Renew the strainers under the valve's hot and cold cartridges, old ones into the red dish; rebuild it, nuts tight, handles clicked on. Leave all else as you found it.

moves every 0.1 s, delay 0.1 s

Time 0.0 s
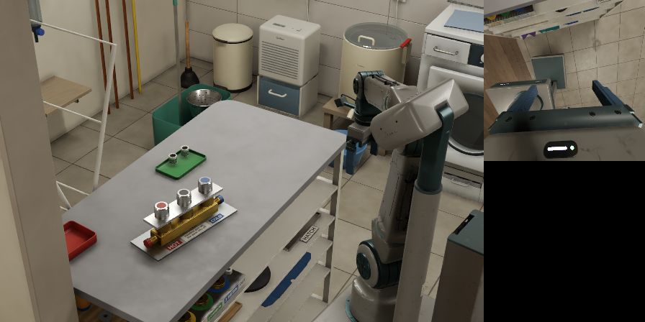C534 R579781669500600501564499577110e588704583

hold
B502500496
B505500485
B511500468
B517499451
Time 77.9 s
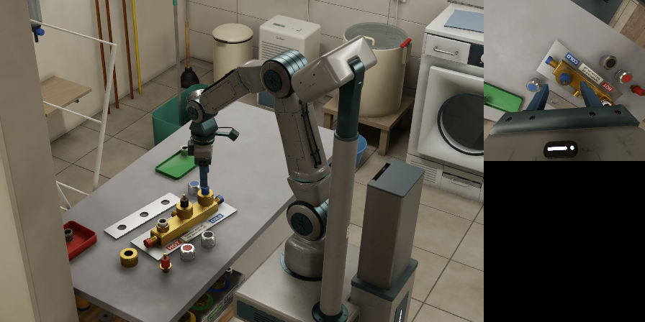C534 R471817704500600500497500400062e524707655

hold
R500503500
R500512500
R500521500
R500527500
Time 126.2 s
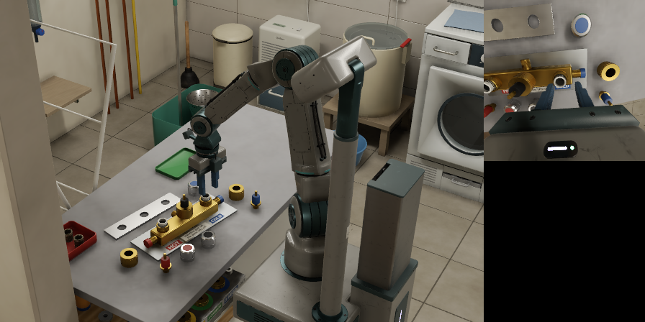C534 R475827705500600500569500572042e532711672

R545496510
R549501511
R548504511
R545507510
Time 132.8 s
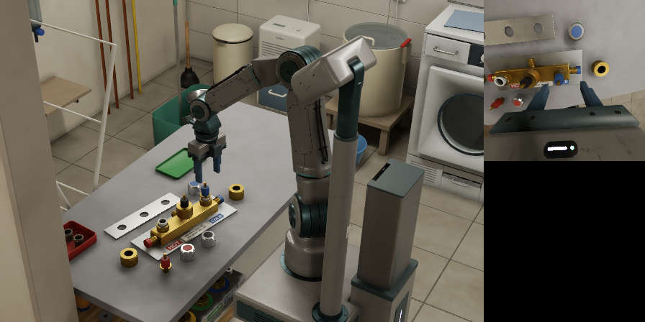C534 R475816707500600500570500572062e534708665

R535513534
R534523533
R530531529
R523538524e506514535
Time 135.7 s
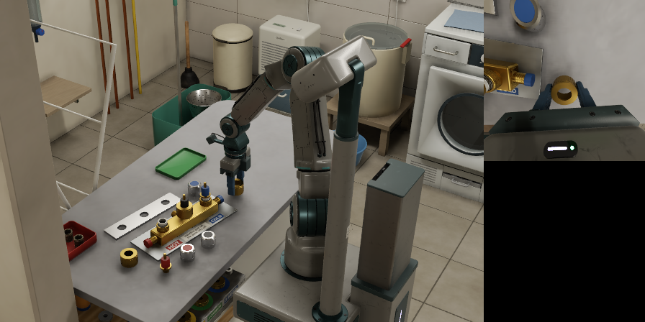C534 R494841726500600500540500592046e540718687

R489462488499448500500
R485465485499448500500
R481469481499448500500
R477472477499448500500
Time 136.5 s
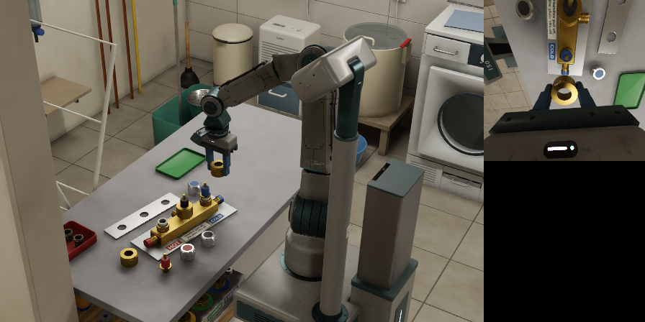C534 R480816712500600500414500551046e548713679

R482500482500454500500e501512522
R487505487500463500500e500511521
R493506492499477501500e499508515
R497503496499489500500e500504507
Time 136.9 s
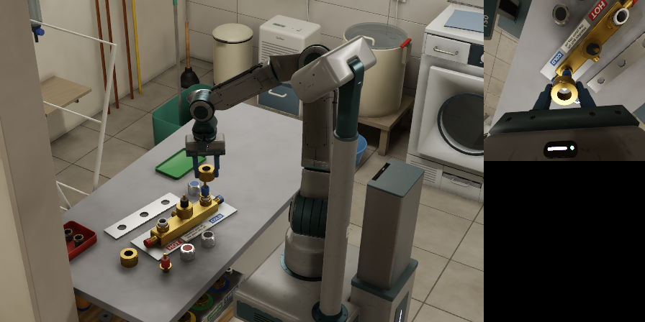C534 R472816705500600500401500489046e548717687

hold
hold
hold
R500509501
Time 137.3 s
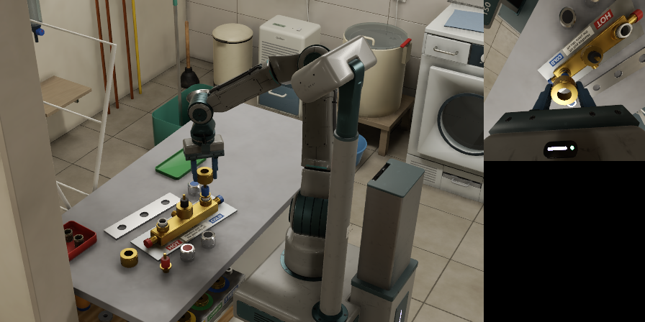C534 R471817703500600500402500479046e548718689

R500518501
R500524500
R500524500
R500524500
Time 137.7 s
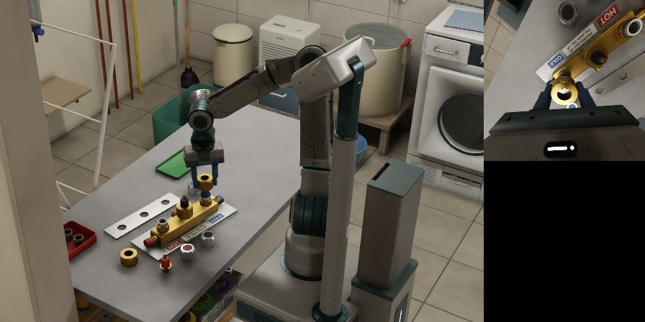C534 R471824704501600499402500480046e546720692

R500523500
R500519500
R500514500501504501500
R500507500501525501500
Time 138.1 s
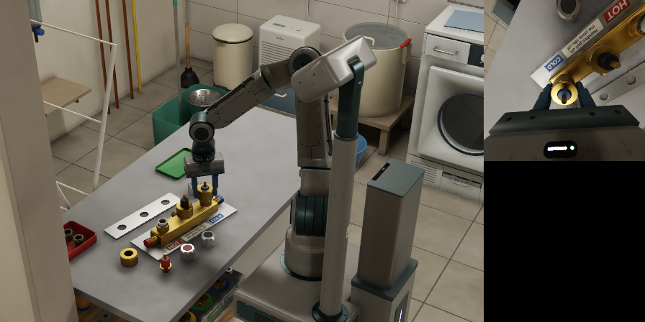C534 R471833704500600499402500480046e543723696

R500502501501548500500
R500501501501562499500
R500501501501565499500e483487478
R500501501500565499500
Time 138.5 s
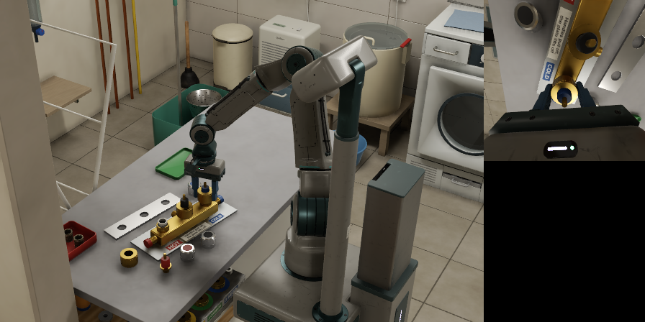C534 R471834703499600500405499533047e538719690

R500501501500565499500
R500501501500565499500
R500501500500565499500
R500501500500565499500
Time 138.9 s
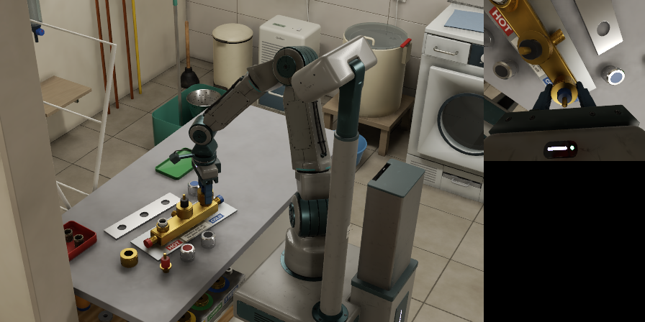C534 R471834703499600500477500597046e532715682

R500501500500565499500
R500501500500565499500e489498489
R499501500500565499500
R499501500500565499500
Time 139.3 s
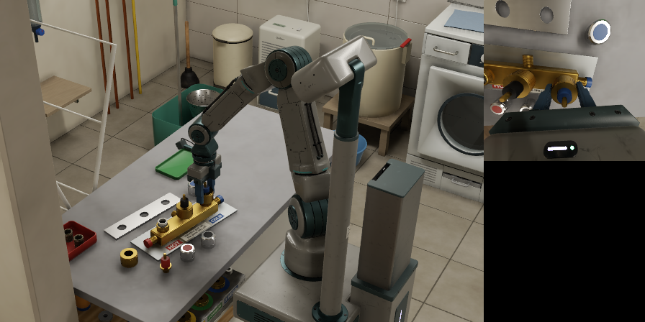C534 R471834704499600500563500578046e527713675

R499501500500565499500
R499501500500565499500
R499501500500564499500
R499501500500564499500
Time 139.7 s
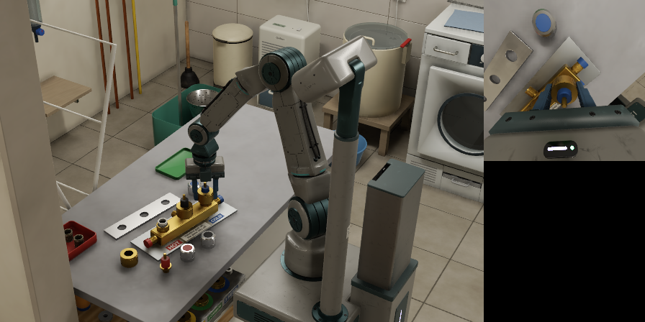C534 R471834704499600500600501499046e523712670

R499501500500565499500
R499501500499565499500
R499501500499564499500e493500495
R499501500499564499500
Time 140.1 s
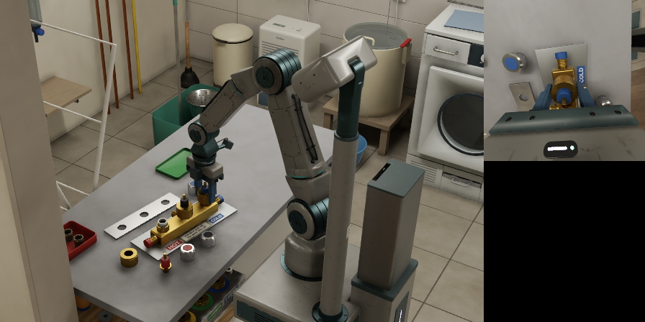C534 R471834704499600501562501421046e519711666

R499501500499561499500
R499501500499540499500
R499501500499517499500
hold
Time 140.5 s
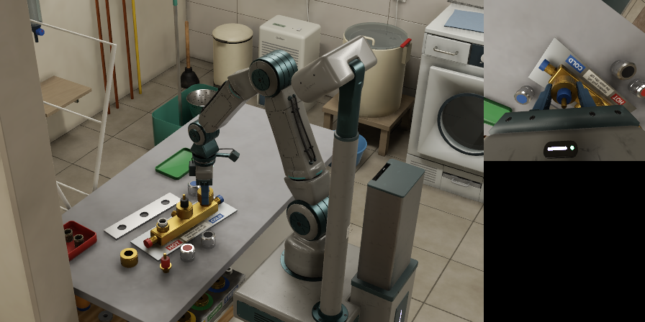C534 R471835704500600501498501400046e517711663

hold
R500500500500500500500
hold
hold
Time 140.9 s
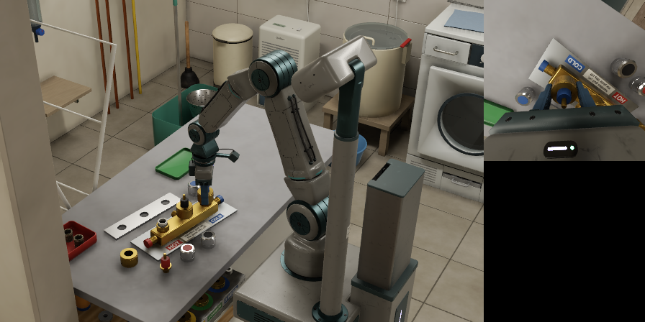C534 R471835704500600501496501400046e517711663

hold
R499500500499495500510
R499501500499488500500
R499501500499472500500
R500501500499456500500
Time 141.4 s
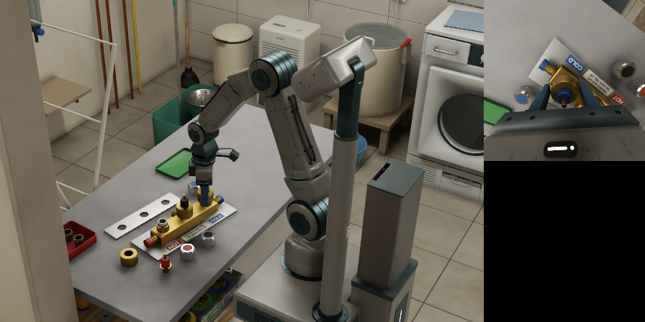C534 R471835704500600500503500400056e517711664

R500500500500443500500
R500500500500438500500
R500500500500436500500
R501500500499436500500e510501512
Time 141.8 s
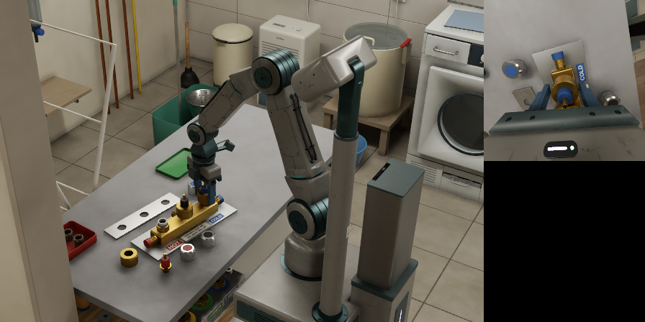C534 R471835704500600500560500420056e519712666

R501500500499435500500
R501500500499435501500
R500500500500435501500
R500500500500436500500
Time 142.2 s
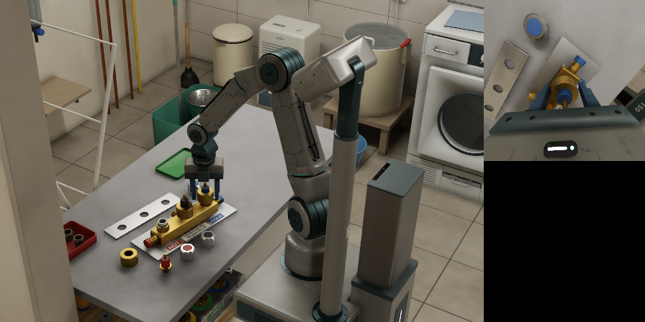C534 R471835704500600500600500508056e523712671

R500500500500436500500e510503513
R500500500499436500500
R501500501499435500500
R500500501500435500500
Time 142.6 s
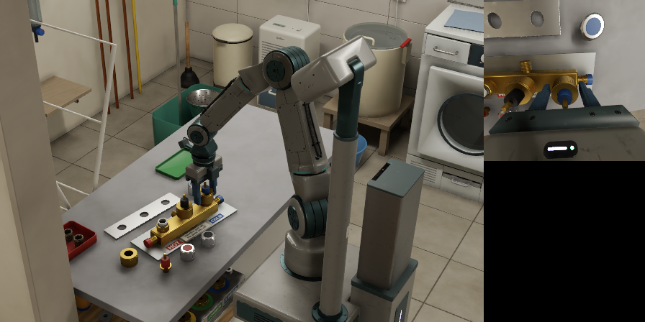C534 R471835704500600500565500576056e527713675

R499500500500435500500e513506516
R500500499499436500500
R501500501499436500500
R500500501499436500500
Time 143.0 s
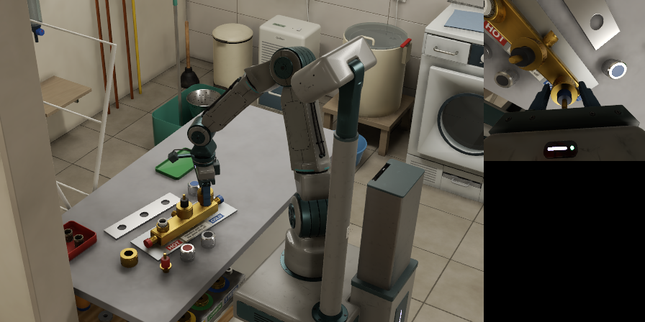C534 R471835704500600500481500598056e531716682

R500500500500435500500e515510522
R500500500499435501500
R501500500499436500500
R500500500499440500500
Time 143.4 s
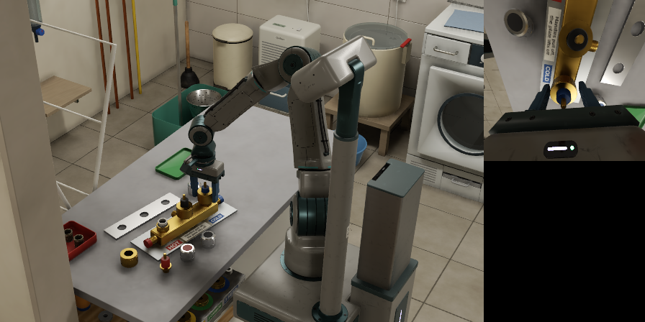C534 R471835704500600500411500546056e538720690

R499500500500461500500
R500500500500484500500
R501500500500497500500
hold
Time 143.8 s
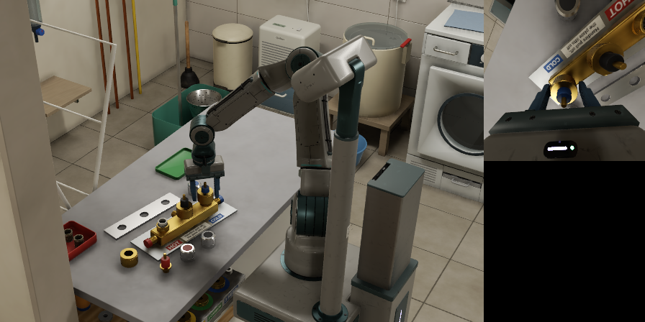C534 R471835704500600500402500480056e541723696

hold
R500500500500500500460
R499500500500500500460
R500500500500500500460
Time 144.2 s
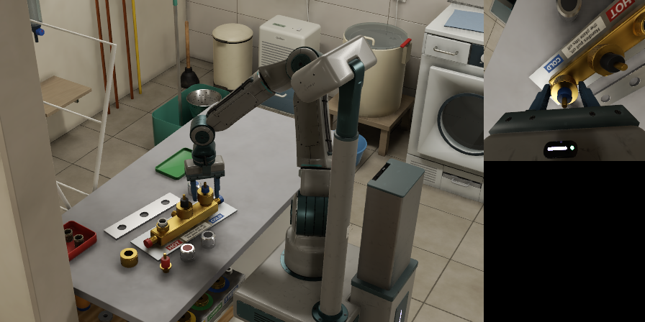C534 R471835704500600500402500479046e542724696

R500500500500501500490
R500500500500514500490
R500501500501537500490
R500501500501556500500
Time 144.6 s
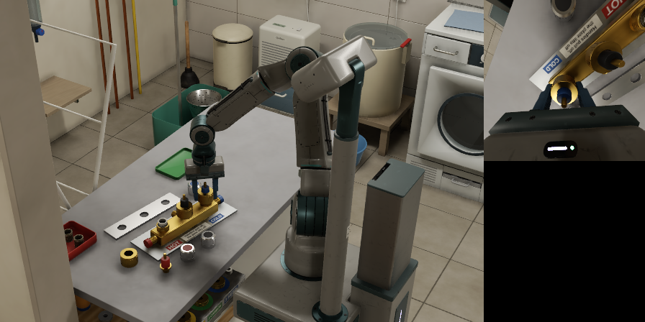C534 R471835704500600500400500491046e541723695

R500501500501564500500e485487478
R500501500501565499500
R499501500501565499500
R499501500501565499500
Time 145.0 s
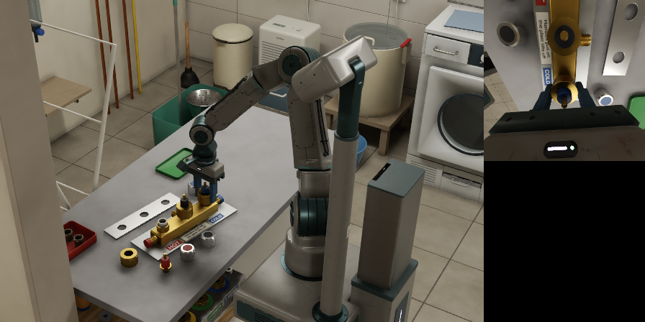C534 R471835704499600499429500571046e536718687

R499501500501565499500
R499501500501564499500
R498501500501564499500
R498501501500564499500e488497488
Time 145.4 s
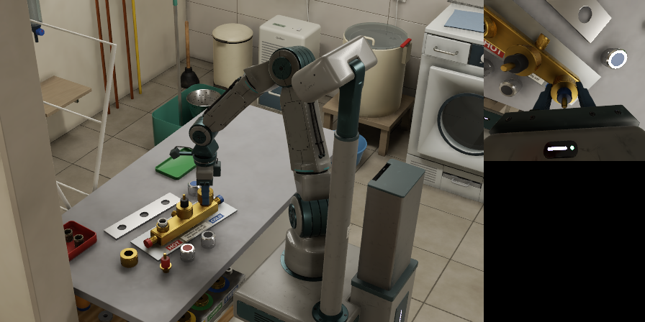C534 R472835703499600500500500600046e530714679

R498501501500565499500
R498501501500565499500
R498501501500565499500
R498501501500564499500
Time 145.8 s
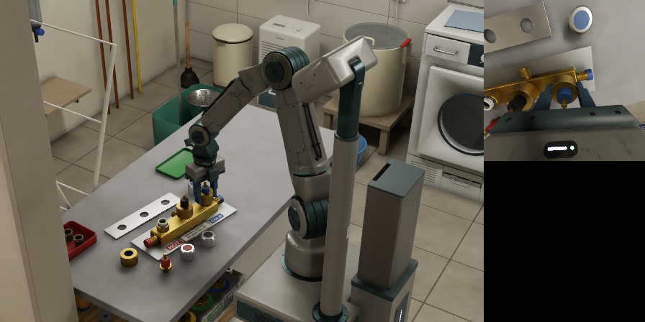C534 R471835703499600500585501553046e525713673

R499500501500564499500
R499500501500565499500
R499500501499565499500e491500494
R499500501499565499500
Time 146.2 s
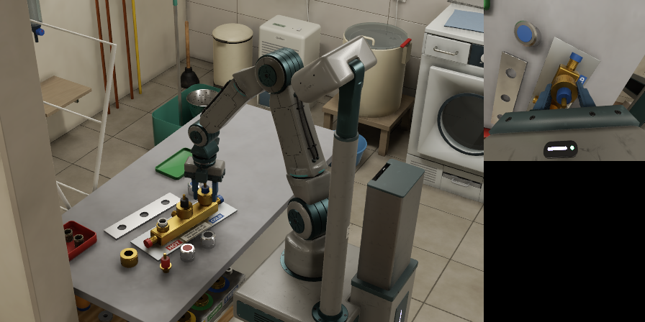C534 R471835703499600501594501466046e521712668

R499500501499564499500
R500501501499564499500
R500501501499565499500
R500501500499552499500
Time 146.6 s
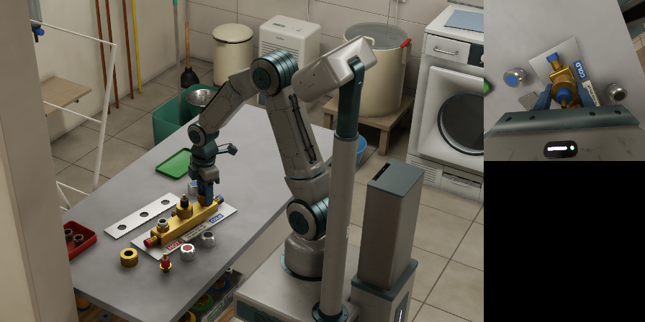C534 R471835704499600501533501406046e518711665

R500500500499527499500
hold
hold
R500500500499496499510
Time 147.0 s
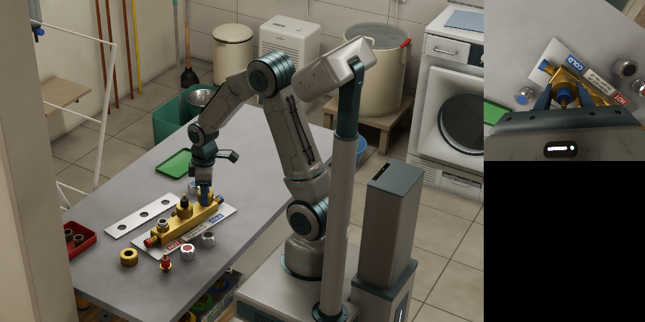C534 R471835704500600501498501400046e516711663

R500500500499490500500
R500500500499473500500
R501500500499456500500e507501510
R501500500499444500500
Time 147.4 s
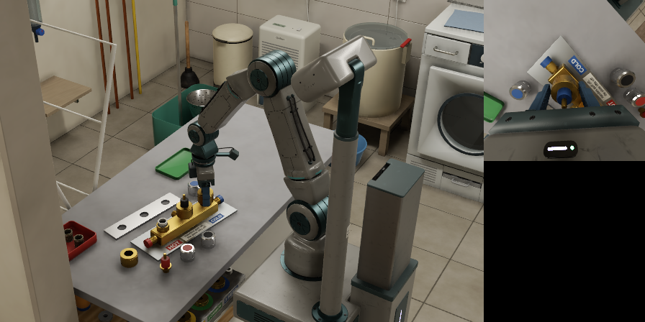C534 R471835704500600500523501403056e516711664

R500500500499438500500
R500500500500436500500
R500500500500435500500
R501501500500436500500e510502512
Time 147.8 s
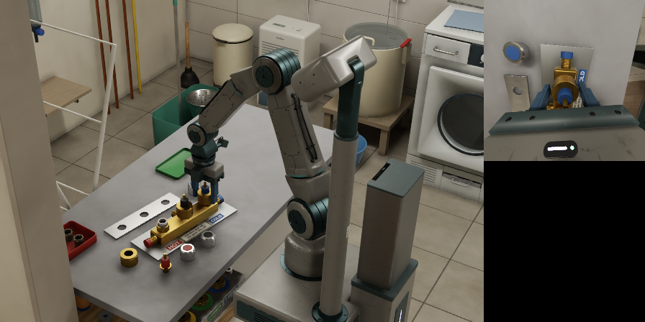C534 R471835704500600500588500453056e519712667

R500500500499435500500
R500500500499435500500
R500500500500435501500
R500500500500436501500
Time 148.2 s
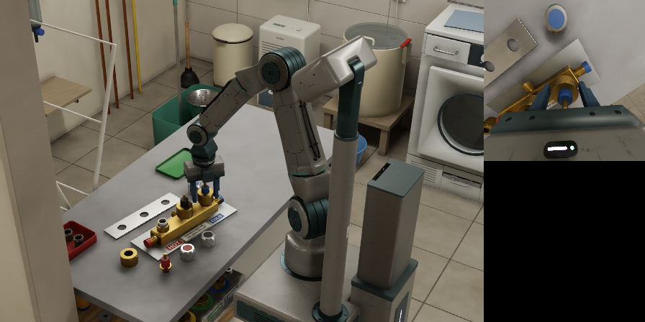C534 R471835704500600500591500540056e523713672

R501500500500436500500
R500500501499436500500e512505516
R500500500499435500500
R500500501500435500500
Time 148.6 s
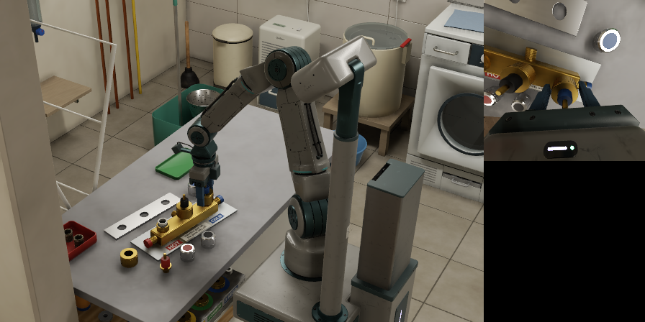C534 R471835704500600500526500597056e527714677

R500500500500436500500e513506518
R500500500500436500500
R501500501499436500500
R501501500499435500500
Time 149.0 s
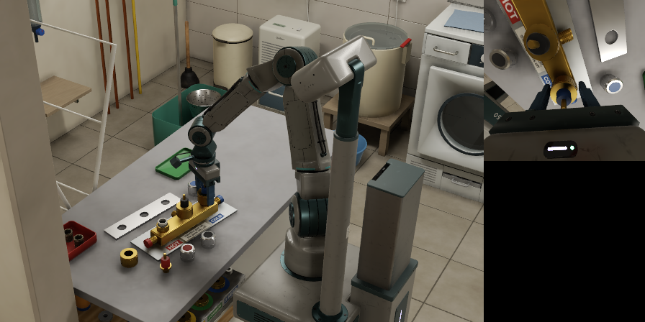C534 R471835704500600500450500587056e533716684

R500500500499435500500e516513524
R500500500500436500500
R500500500500440500500
R500500500500461500500
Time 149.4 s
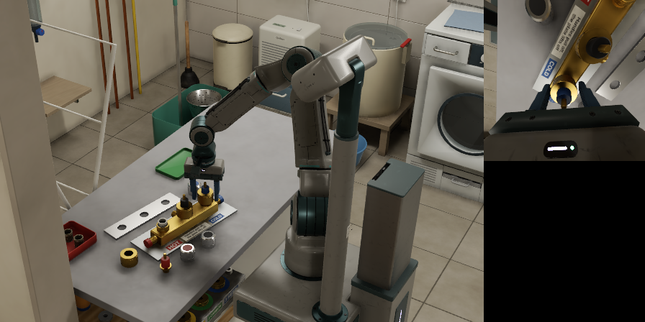C534 R471835704500600500400500504056e539721693

R500500500499484500500
hold
R500500500500500500500
R500500500
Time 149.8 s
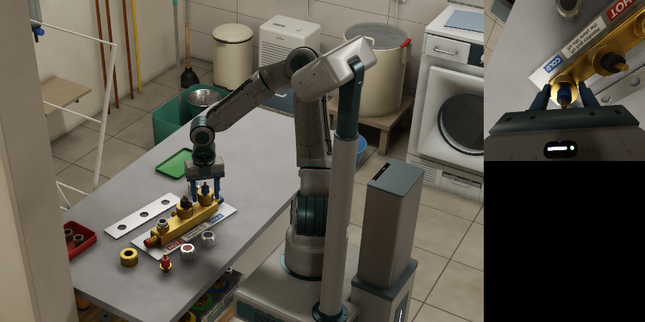C534 R471835704500600500402500480056e541724696

R500500500500500500460
R500500500500500500460
R500500500500500500460
R500500500500500500490
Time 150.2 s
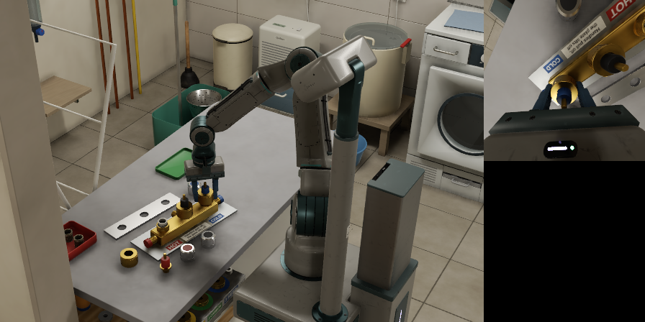C534 R471835704500600500402500479046e541724696

R500500500500514500490
R500500500500537500490e492492487
R500500499501556500500
R500500499501564500500
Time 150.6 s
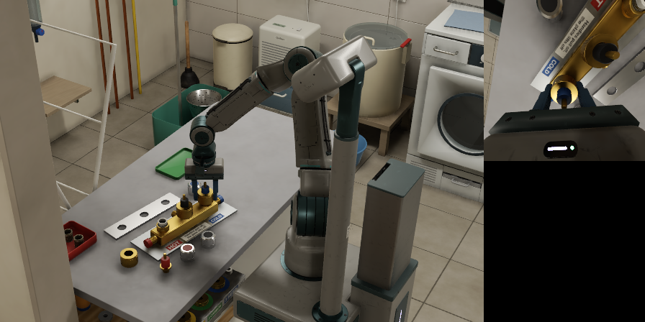C534 R471835704500600500401500511046e540722694

R500500499501565499500
R499500500501565499500
R499500500501564499500e485492483
R499500500501564499500
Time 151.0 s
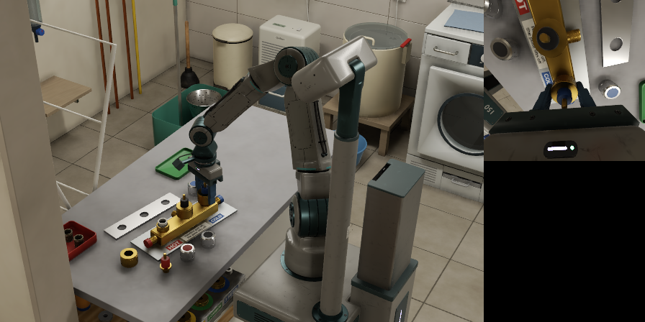C534 R471835704500600500447500585046e533717684

R498500500500564500500
R498500500501565500500
R498500501501565500500
R498500501501565499500
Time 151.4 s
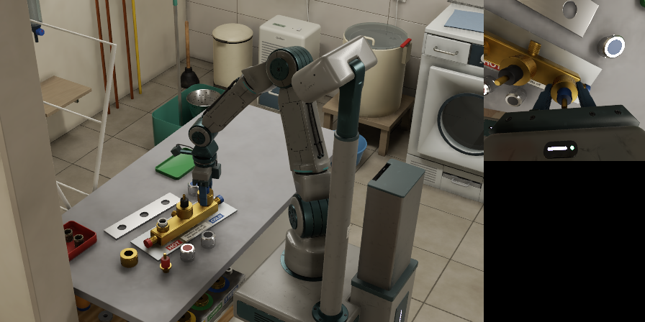C534 R472836703500600500533500594046e528714678

R498500501501564499500
R498500501501564499500
R498500501501564499500e491499491
R498500502501565499500
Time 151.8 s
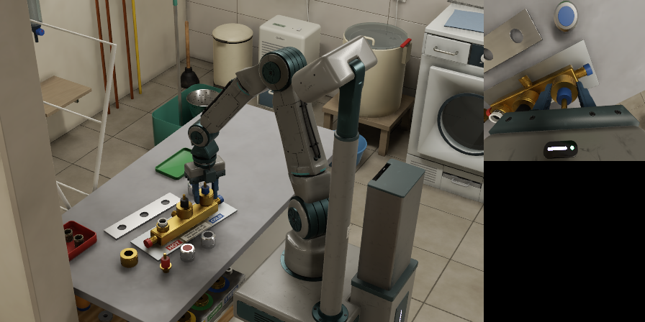C534 R471836703500600499594501533046e523713672

R499500502501565499500
R499500502500565499500
R499500501500564498500
R500500501500564498500
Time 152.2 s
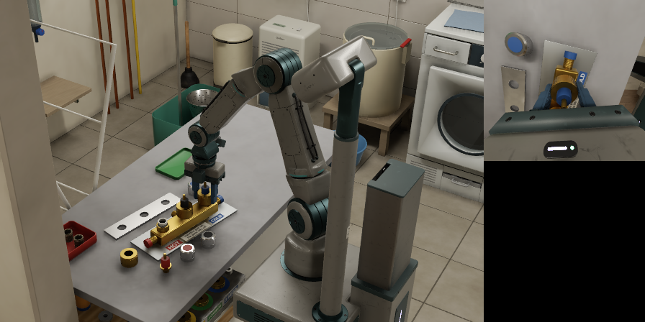C534 R471836703499600500584501446046e520712668

R500500501500564498500
R500500501499565498500
R500500500499551499500
R500500500499527499500
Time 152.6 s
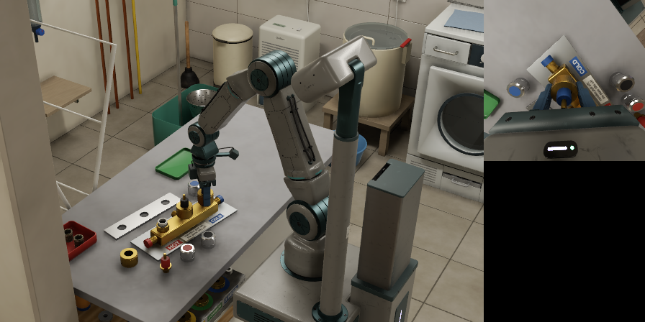C534 R471836704499600501511501401046e516712664

R500500500499508499500
hold
hold
R500500500499496499510
R500500500499489499500
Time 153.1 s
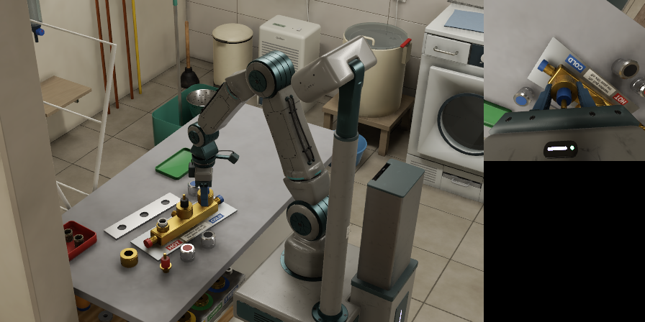C534 R471836704499600501498501400046e515712663

R501500500499473499500
R501500500499456500500e507500510
R500500500499444500500
R500500500500439501500
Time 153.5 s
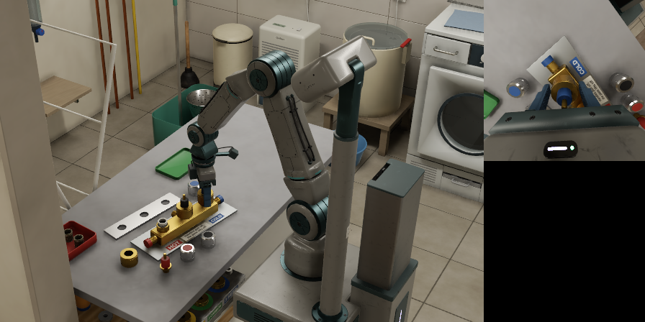C534 R471836704500600500532500405056e517712665

R500500500500436501500
R501500500500435500500
R500500500500435500500e510502513
R500500500499436500500
